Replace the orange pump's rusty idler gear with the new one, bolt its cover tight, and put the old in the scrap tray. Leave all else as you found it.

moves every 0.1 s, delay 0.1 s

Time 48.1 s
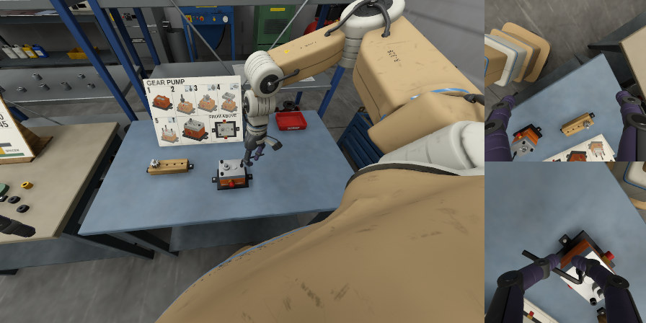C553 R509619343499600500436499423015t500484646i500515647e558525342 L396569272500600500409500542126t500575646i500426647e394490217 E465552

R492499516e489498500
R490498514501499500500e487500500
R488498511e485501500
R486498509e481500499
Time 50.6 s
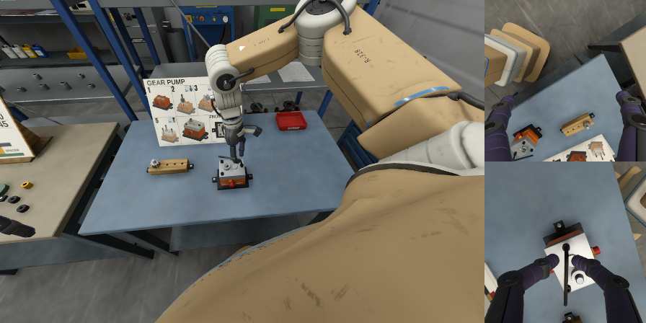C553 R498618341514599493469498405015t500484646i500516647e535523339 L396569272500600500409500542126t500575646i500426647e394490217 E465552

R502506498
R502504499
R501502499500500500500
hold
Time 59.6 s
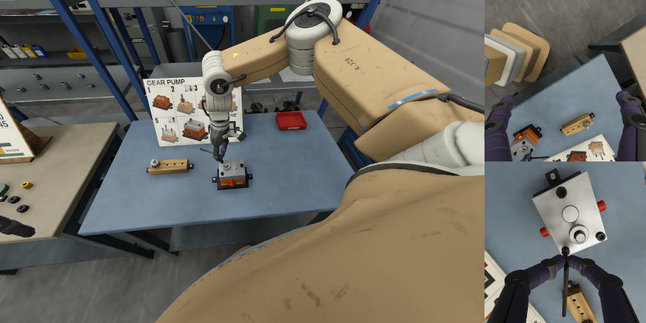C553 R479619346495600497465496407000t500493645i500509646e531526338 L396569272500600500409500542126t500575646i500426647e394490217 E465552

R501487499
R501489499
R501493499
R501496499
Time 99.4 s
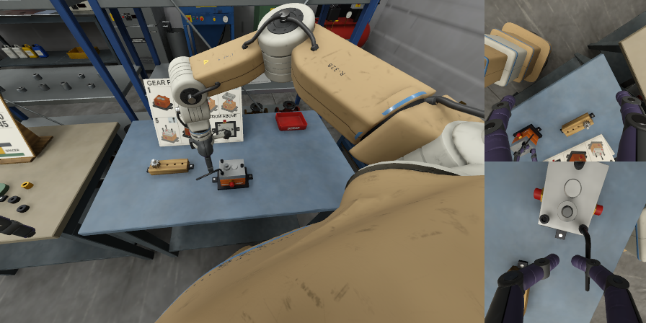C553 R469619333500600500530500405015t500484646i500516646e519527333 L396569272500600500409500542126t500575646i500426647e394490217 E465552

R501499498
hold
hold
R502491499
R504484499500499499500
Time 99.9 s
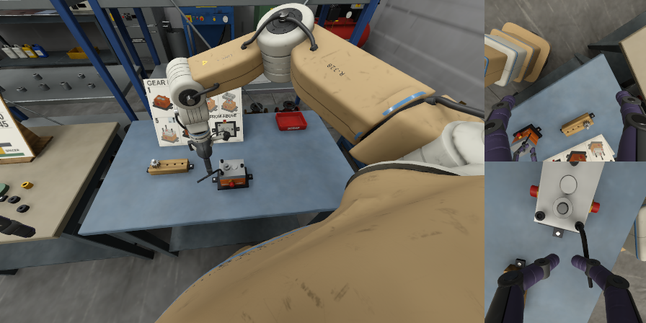C553 R469618333500600500530500405015t500484646i500516646e519526333 L396569272500600500409500542126t500575646i500426647e394490217 E465552

R512486496502491495500e497486495
R521492493504483491500e493482491
R523502493504482491500e491487491
R520511495503486492500e492497494
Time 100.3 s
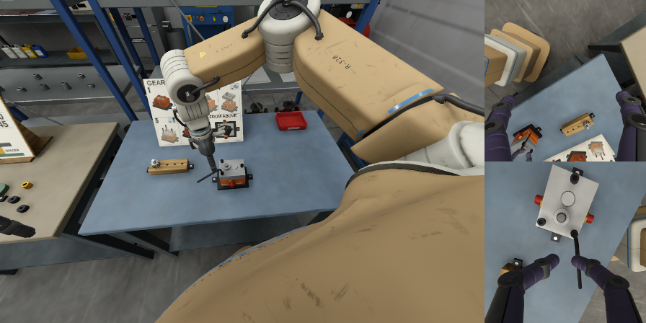C553 R476615331509599506548501412015t500484646i500516646e518520330 L396569272500600500409500542126t500575646i500426647e394490217 E465552

R512512498
R505509499500498498500
R502506500
R502504499
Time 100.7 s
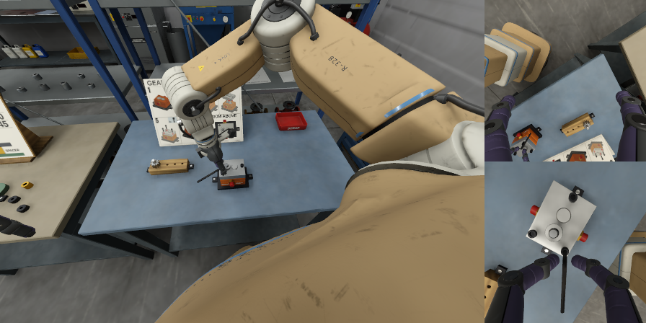C553 R480619331513599508554499416015t500484646i500516646e516522330 L396569272500600500409500542126t500575646i500426647e394490217 E465552

R502502499
hold
hold
Rt500506500i500495500
hold
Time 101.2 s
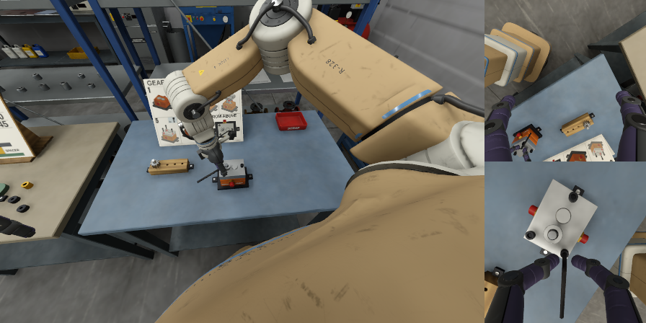C553 R480620331513599508554499416013t500485646i500515647e516522330 L396569272500600500409500542126t500575646i500426647e394490217 E465552

Rt500506500i500495500
Rt500506500i500495500
Rt500506500i500495500
Rt500505497i500493497
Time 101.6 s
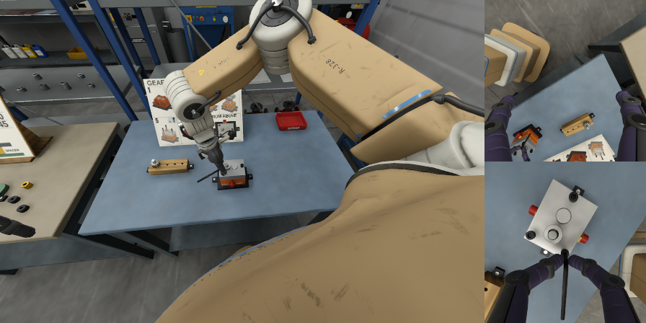C553 R480620331513599508554499416003t500492647i500511647e516522330 L396569272500600500409500542126t500575646i500426647e394490217 E465552

Rt500514492i500478488
Rt500523485i500465477
Rt500526484i500463475
Rt500526484
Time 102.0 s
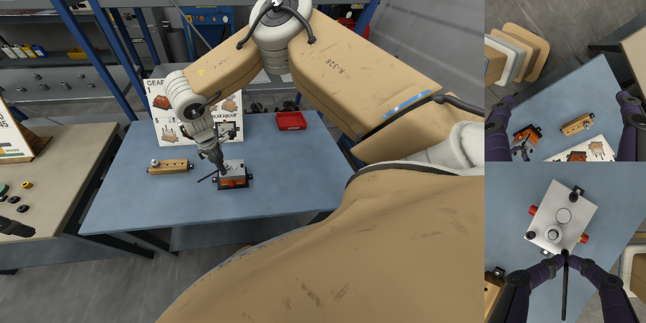C553 R480620331513599508554499416000t500493645i500509646e516522330 L396569272500600500409500542126t500575646i500426647e394490217 E465552

hold
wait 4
R503499501495500506500
R505498502492500510500
R505497501494500507500
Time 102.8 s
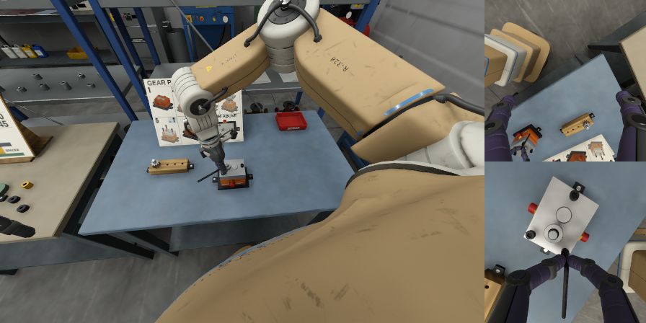C553 R480620332506600501554498416000t500493645i500509646e523522334 L396569272500600500409500542126t500575646i500426647e394490217 E465552

R502497500
R501495499
R501493499
R501490499
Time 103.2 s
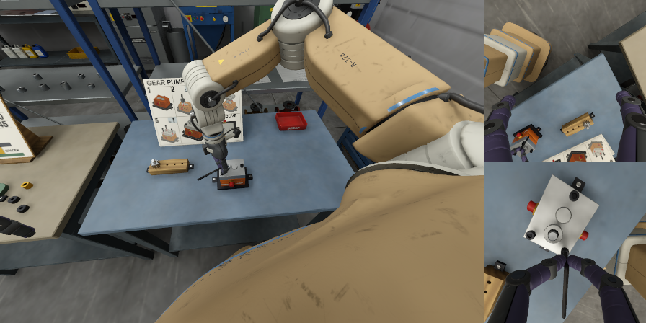C553 R481619332504600499554497416000t500493645i500509646e525522335 L396569272500600500409500542126t500575646i500426647e394490217 E465552

R501488499
R501486499
R501486499
R501491499
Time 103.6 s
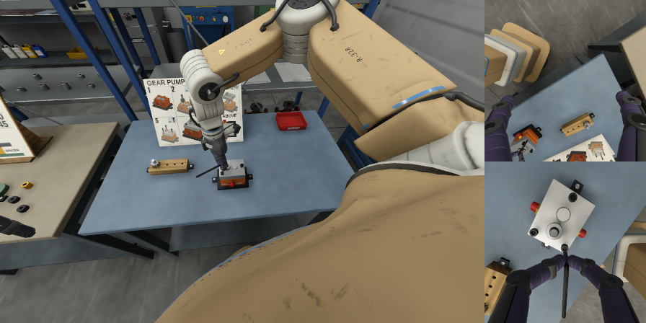C553 R480613332504600499554497416000t500493645i500509646e526518335 L396569272500600500409500542126t500575646i500426647e394490217 E465552

hold
R501498499
hold
R501497499 L501501499t500495500i500506500
R501491499 L501513499t500488500i500512500
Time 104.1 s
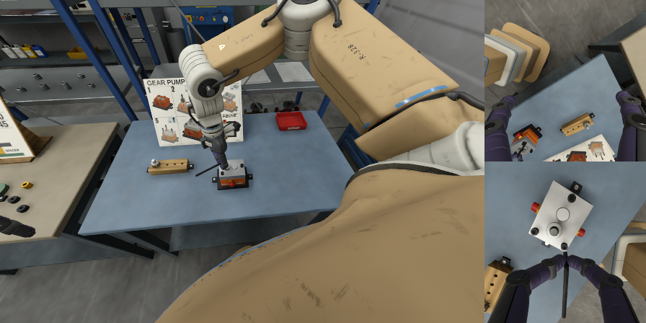C553 R480612332504600499554497416000t500493645i500509646e526518334 L396569272500600500409500542126t500573646i500427647e394490217 E465552

R499484500 L501527500t500488500i500512500
R491482500 L500541500t500490500i500511500
R481483501 L499550501t500493500i500504500
R474489501 L499553501t500495500i500504500
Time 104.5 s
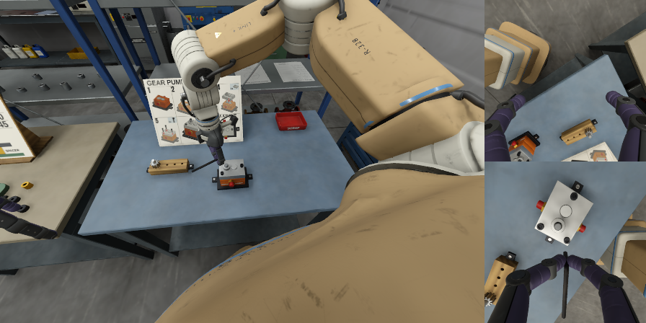C553 R476606332504600499554497416000t500493645i500509646e523514332 L395586273500600500409500542102t500559646i500441647e388500221 E465552

R471494501 L499553500t500503501i500506501
R471496501 L500545500t500492502i500524500e493525512
R470496501 L501534500t500499500i500501500
R471496502 L502518499t500486499i500517499
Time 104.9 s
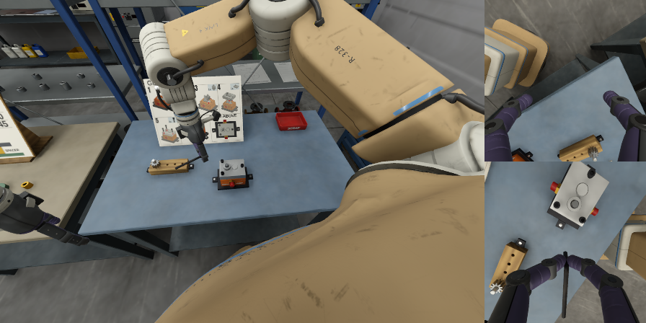C553 R463604333504600499554497416000t500493645i500509646e511516324 L395607273500600500409500542082t500554648i500455648e385511226 E465552

R472497502 Lt500503498i500489499
R476497501 L501499499
R481497501 Lt500507499
R491497500
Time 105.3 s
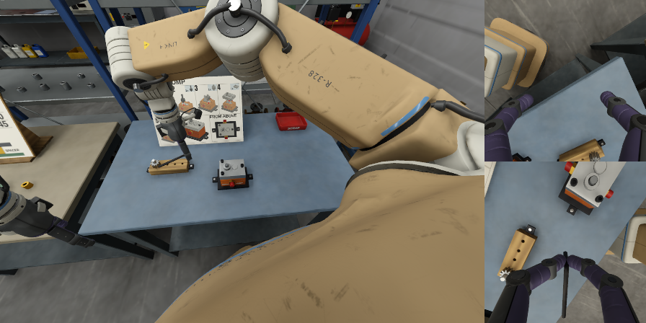C553 R451603334504600499554497416000t500493645i500509646e499520313 L395608273500600500409500542094t500556646i500446647e385512226 E465552

hold
R503499500
hold
Rt500524485i500463474
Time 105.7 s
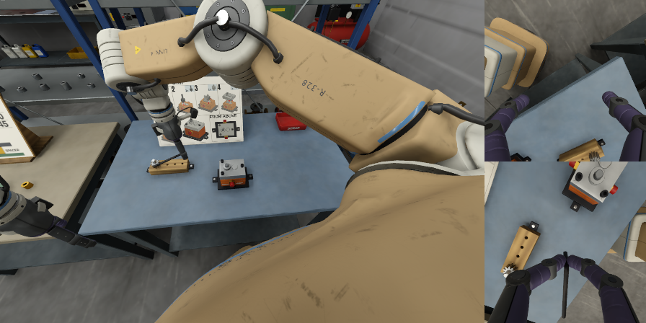C553 R450603334504600499554497416000t500493645i500509646e498521312 L395608273500600500409500542095t500557646i500445647e385512226 E465552

hold
hold
R504499499 L503498500
R505499499
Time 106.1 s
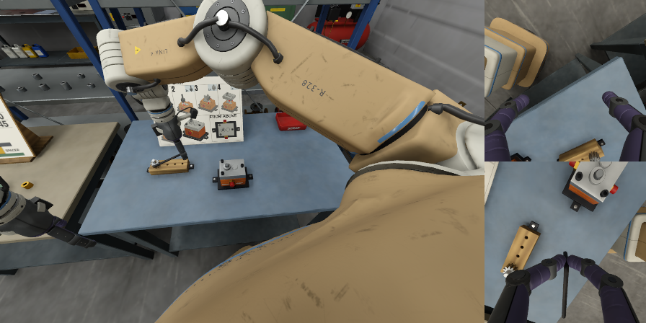C553 R450603334504600499554497416000t500493645i500509646e499521312 L395608273500600500409500542095t500557646i500445647e385512226 E465552

hold
L502498500
hold
hold
B500500498
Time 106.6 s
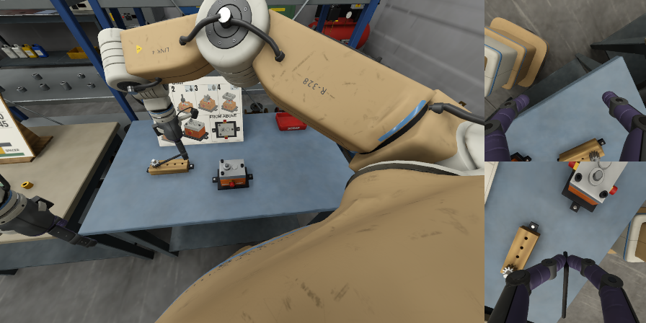C553 R451603334504600499554497416000t500493645i500509646e499520313 L396608274500600500409500542095t500557646i500445647e385512226 E465552

B500500492
B500500482
B500500473
B499501465
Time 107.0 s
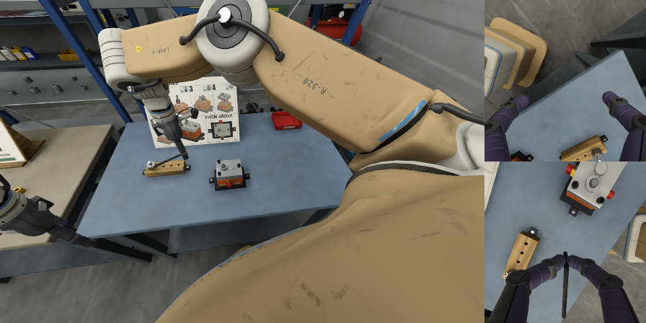C553 R451603334504600499554497416000t500493645i500509646e499520313 L396608274500600500409500542095t500557646i500445647e385512226 E465552

B499501456
B500500449
B499501443
B499501436
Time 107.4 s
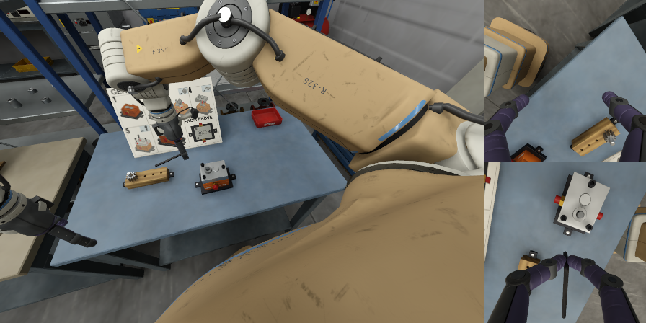C553 R451603334504600499554497416000t500493645i500509646e497520313 L396608274500600500409500542095t500557646i500445647e385512223 E465552

B500501431
B499501426
B499501422
B499501421
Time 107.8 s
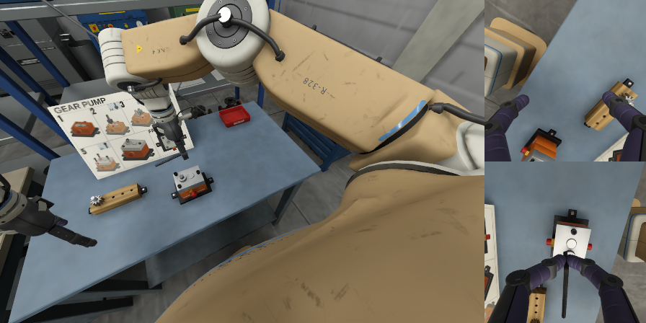C553 R451603334504600499554497416000t500493645i500509646e499520313 L396608274500600500409500542095t500557646i500445647e385512226 E465552

B499501421
B499501420
B499501422
B499501424
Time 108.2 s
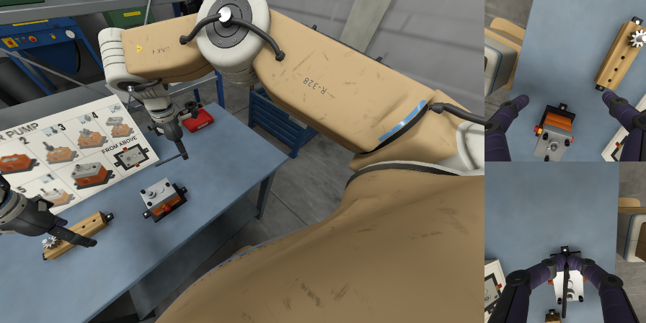C553 R451603334504600499554497416000t500493645i500509646e497520313 L396608274500600500409500542095t500557646i500445647e385512223 E465552

B499500428
B499500432
B500501437
B500501445
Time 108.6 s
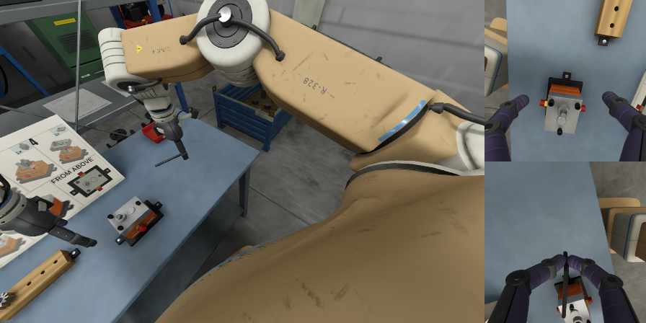C553 R450603334504600499554497416000t500493645i500509646e499520313 L396608274500600500409500542095t500557646i500445647e385512226 E465552

B499501450
B499501460
B500500468
B500500476
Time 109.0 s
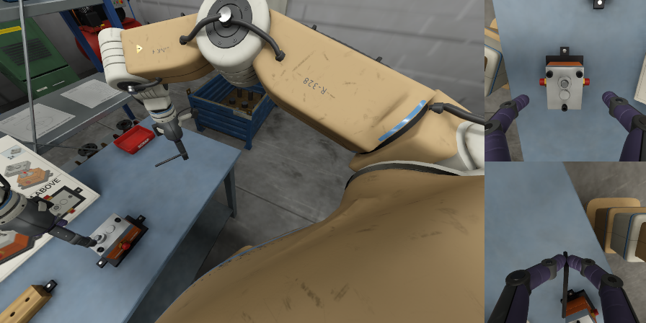C553 R451603334504600499554497416000t500493645i500509646e499520313 L396608274500600500409500542095t500557646i500445647e385512226 E465552

B500500486
hold
hold
B500500500
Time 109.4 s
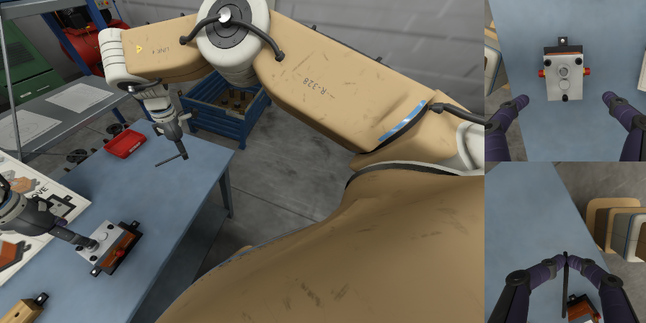C553 R451603334504600499554497416000t500493645i500509646e499520313 L396608274500600500409500542095t500557646i500445647e385512226 E465552

E508500
E528500
E557500
E589499
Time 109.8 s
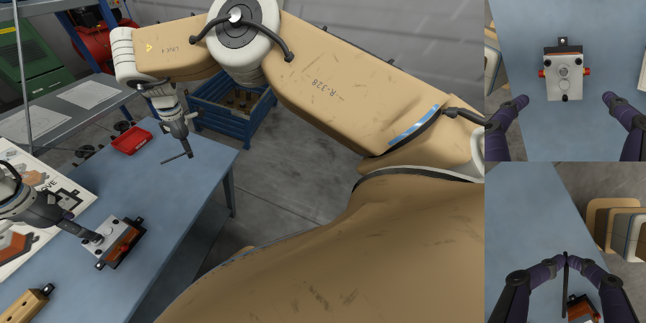C553 R467603340504600499541497409000t500493645i500509646e511520312 L403608289500600500416500555095t500557646i500445647e386512243 E473552

E617499
E637499
E649498
E653498
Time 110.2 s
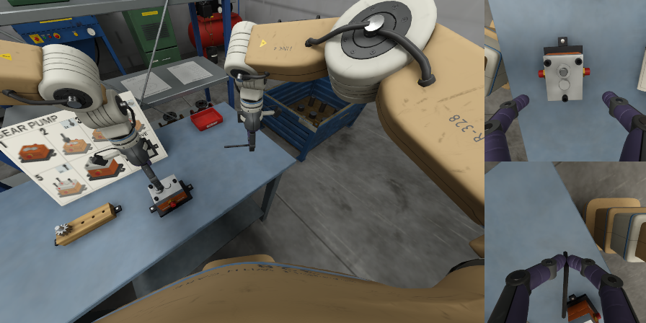C553 R526603342503600497491497400000t500493645i500509646e550520295 L445608328500600500454500589095t500557646i500445647e407512297 E503552

E648498
E634499
E610499
E579499
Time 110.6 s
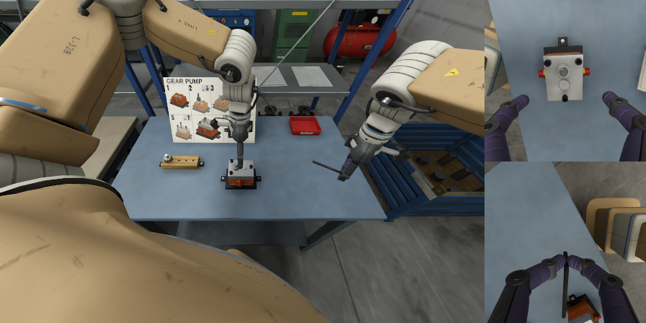C552 R585603307500600496436497424000t500493645i500509646e579521254 L511608341500600500513500599095t500557646i500445647e462512337 E537552

hold
hold
hold
hold
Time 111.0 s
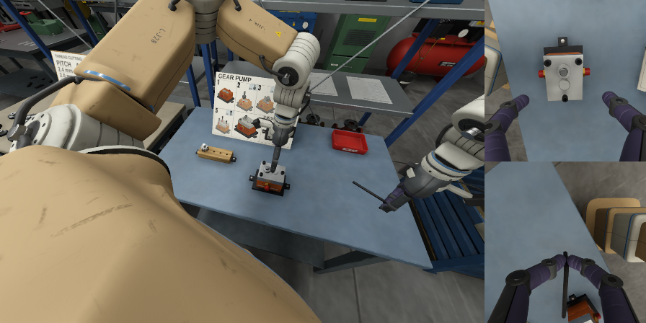C552 R596603293500600496425497434000t500493645i500509646e582521242 L528608338500600500528500596095t500557646i500445647e479512341 E546551

hold
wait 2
L499507498
L499516498
L498523498
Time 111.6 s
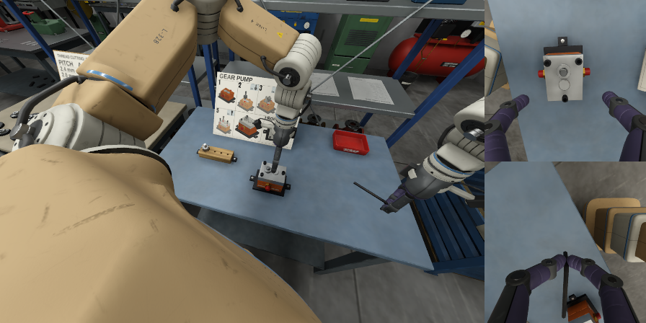C552 R596603293500600496425497434000t500493645i500509646e582521242 L528611338500600500528500596096t500557646i500445647e480514342 E546551

L498527498e505525506
L499529498e505528506
L499529498
L499522498
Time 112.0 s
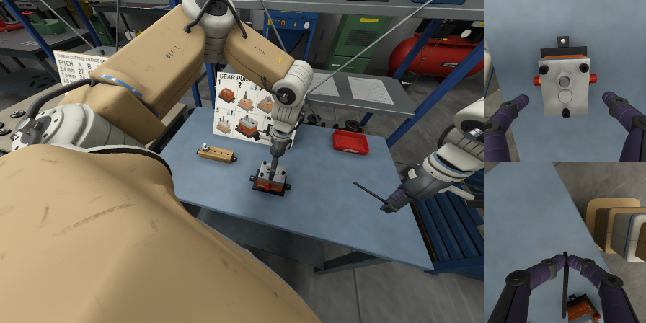C552 R596603293500600496425497434000t500493645i500509646e582521242 L527624338500600500528500596096t500557646i500445647e482525344 E546551

L499515498
L500509498
L500505498
L499502498
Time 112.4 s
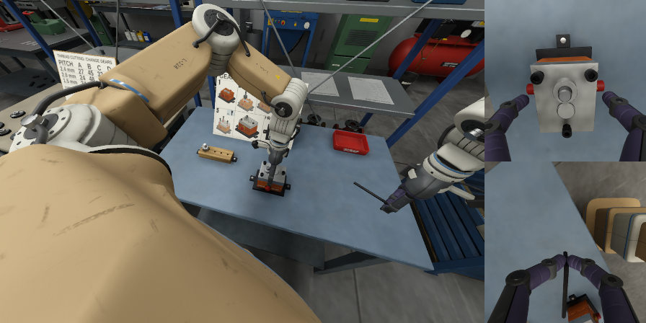C552 R596603293500600496425497434000t500493645i500509646e582521242 L527631338500600500528500596096t500557646i500445647e483529344 E546551

hold
hold
L500498499
Lt500492500i500505500
hold
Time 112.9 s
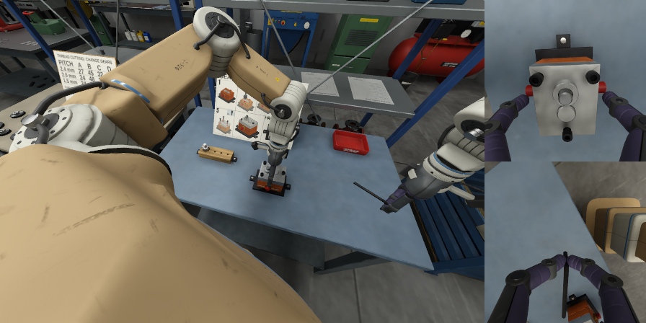C552 R596603293500600496425497434000t500493645i500509646e582521242 L527631338500600500528500596095t500556646i500445647e483529344 E546551

Li500505500
Lt500499500i500505500
Rt500524486i500462473 Li500505500
Lt500499500i500505500
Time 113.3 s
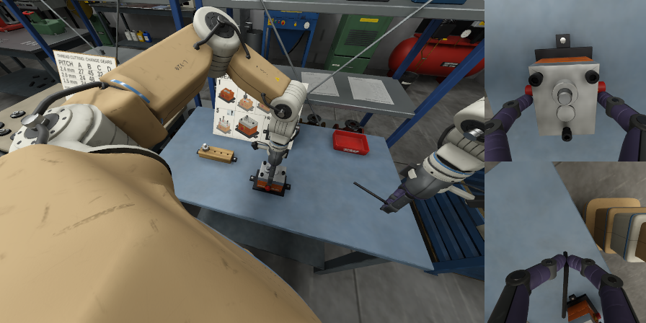C552 R596603293500600496425497434000t500493645i500509646e582521242 L527631338500600500528500596082t500549646i500451647e483529344 E546551

Lt500498500i500505500
Lt500496500i500505500
Li500501500
Lt500497500
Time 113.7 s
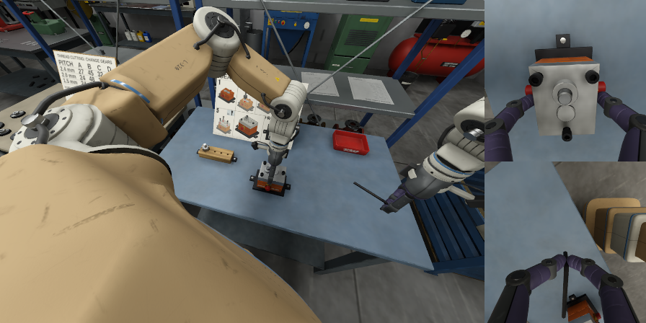C552 R596603293500600496425497434000t500493645i500509646e582521242 L527631338500600500528500596076t500547646i500454647e483529344 E546551

Lt500495500i500511499
Lt500482498i500531495
Lt500469494i500547486
Lt500466493i500550484
Lt500464492i500551482
Lt500464491
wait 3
L500496498
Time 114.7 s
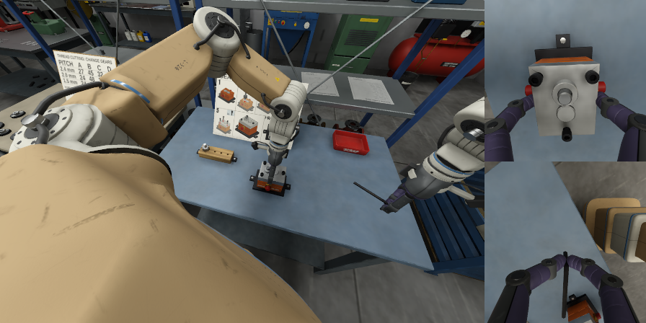C552 R596603293500600496425497434000t500493645i500509646e582521242 L527631338500600500528500596071t500544646i500457646e483529344 E546551

L500495498
L500495498
L500495498
L500495498
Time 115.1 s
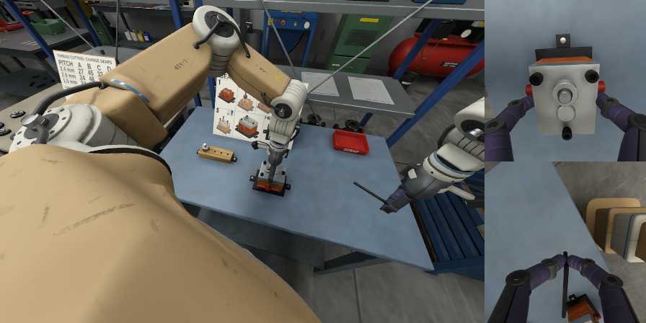C552 R596603293500600496425497434000t500493645i500509646e582521241 L527630337500600500528500596071t500544646i500457646e483528344 E546551

hold
L500496499
L500496499
L499496498
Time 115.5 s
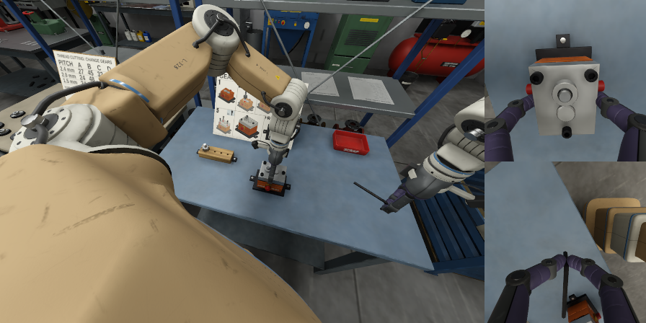C552 R596603293500600496425497434000t500493645i500509646e582521241 L527630338500600500528500596071t500544646i500457646e483528344 E546551

L499496498
L500495498
L500495498
L500495498
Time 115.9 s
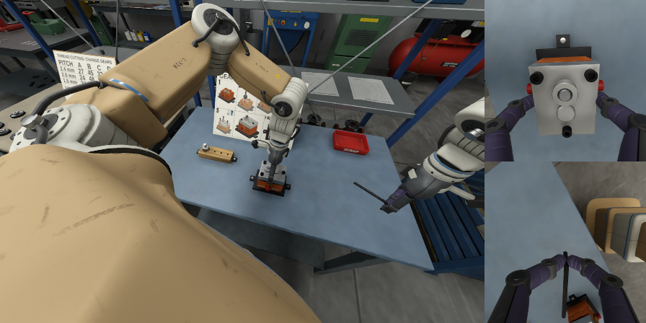C552 R596603293500600496425497434000t500493645i500509646e582521241 L527629337500600500528500596071t500544646i500457646e483527344 E546551

L500495498
hold
hold
hold
L499492499
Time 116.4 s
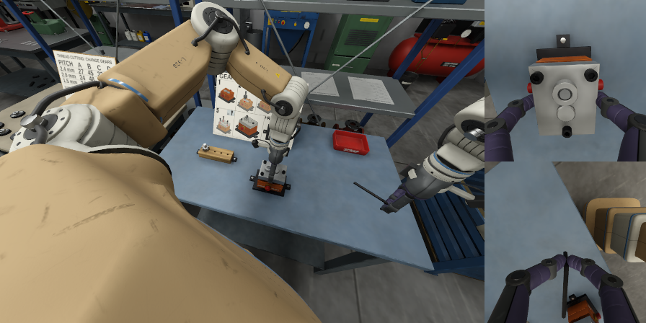C552 R596603293500600496425497434000t500493645i500509646e582521241 L527629337500600500528500596071t500544646i500457646e483527344 E546551

L499488499
L500484498
L500482498500499500500
L499480499
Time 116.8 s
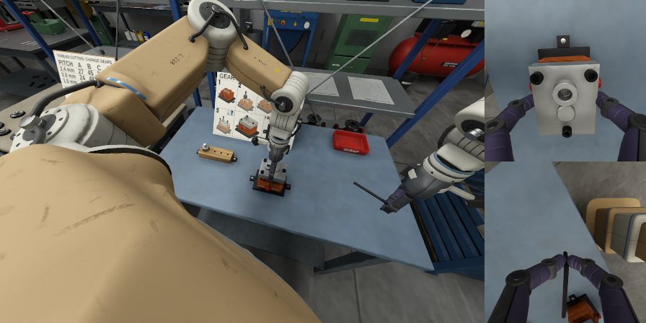C552 R596603293500600496425497434000t500493645i500509646e582521241 L527624337500600500528500596071t500544646i500457646e481524344 E546551

L499479499
L497478498
L491477498
L476485498e479489505
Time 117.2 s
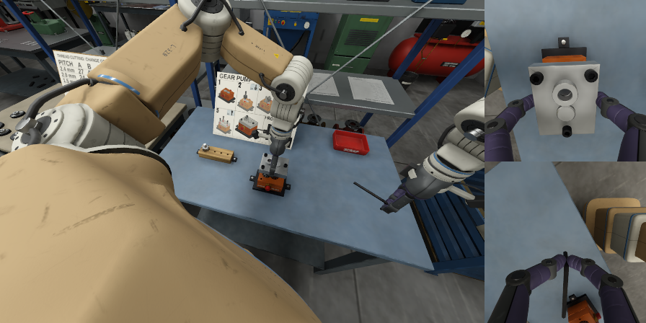C552 R596603293500600496425497434000t500493645i500509646e582521241 L526616337500600500527500596071t500544646i500457646e478519344 E546551

L462493498e470494508
L456497498e465497509
L456497498
L458497498
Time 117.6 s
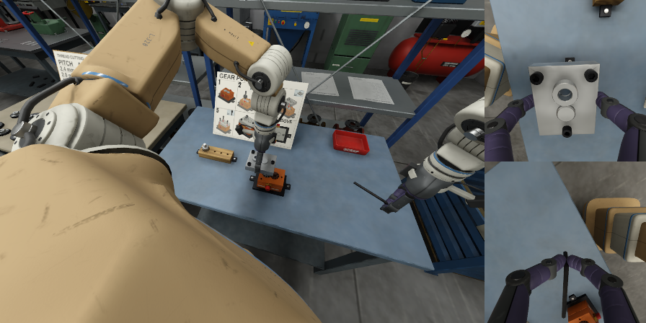C552 R596603293500600496425497434000t500493645i500509646e582521241 L510614337501600500527499596071t500544646i500457646e462517348 E546551

L457498497
L457498497
L457499498
L460506498
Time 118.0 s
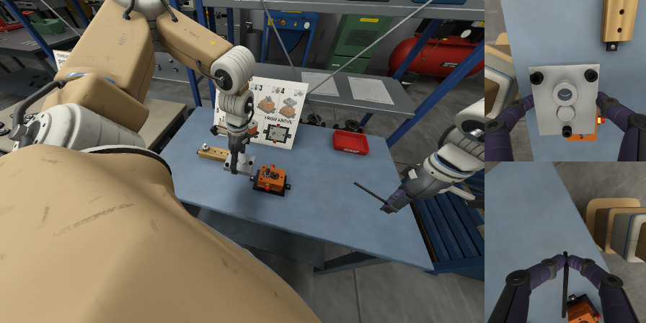C552 R596603292500600496425497434000t500493645i500509646e582521241 L491614337501600500527499596071t500544646i500457646e443519349 E546551

L465516498e465524500
L478527498e482530502
L490535498e499530503
L498539499e506531504
